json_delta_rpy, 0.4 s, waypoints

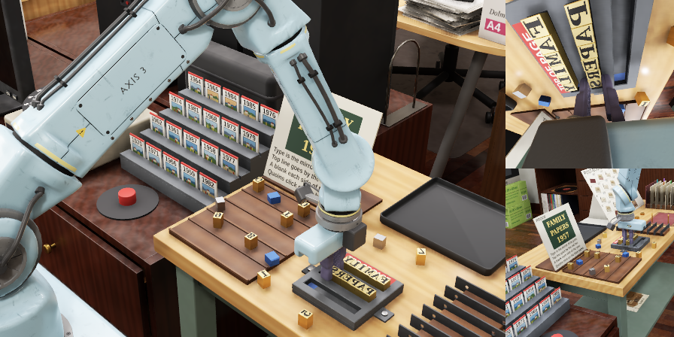R 538 -147 25, 1 0 -100, -100 1 -1, 16. Base. Camera -195 -706 769, 60 61 -53, 71 -70 -1

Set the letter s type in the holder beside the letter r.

{"arm": {"position": {"x": 0.0, "y": 0.0, "z": -1.0}, "rotation": {"roll": 0.0, "pitch": -0.1, "yaw": 0.0}, "grip": 0.43}, "base": {"forward": 0.0, "left": 0.1, "turn_left": 0.0}}
